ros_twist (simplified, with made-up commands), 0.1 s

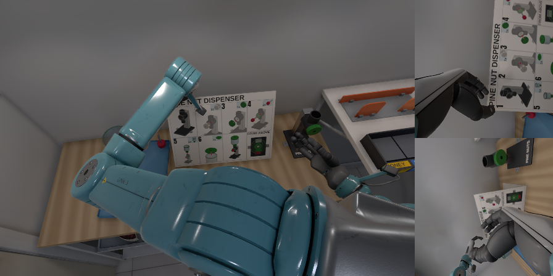R 356 134 342, 20 81 54, 58 34 -74, 55, tips 15 12 125, 21 82 125, 4 82 125. L 401 529 300, -10 48 -87, -99 4 14, 28, tips 15 -25 124, 21 -68 125, 4 -68 125. Base. Camera -25 243 836, 50 23 -84, 37 -93 -3

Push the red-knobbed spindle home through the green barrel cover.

right_twist: {linear: {x: -0.017, y: 0.071, z: 0.023}, angular: {x: 0.12, y: -0.16, z: 0.22}}
right_gripper: {position: 0.056}
right_thumb: {thumb_x: 0.000, thumb_y: 0.000, thumb_z: 0.000}
right_index: {index_x: 0.000, index_y: 0.000, index_z: 0.000}
right_middle: {middle_x: 0.000, middle_y: 0.000, middle_z: 0.000}
left_twist: {linear: {x: -0.046, y: 0.153, z: -0.006}, angular: {x: -0.41, y: -0.26, z: 0.58}}
left_gripper: {position: 0.028}
left_thumb: {thumb_x: 0.000, thumb_y: 0.000, thumb_z: 0.000}
left_index: {index_x: 0.000, index_y: 0.000, index_z: 0.000}
left_middle: {middle_x: 0.000, middle_y: 0.000, middle_z: 0.000}
cmd_vel: {linear: {x: 0.000, y: 0.000}, angular: {z: 0.00}}
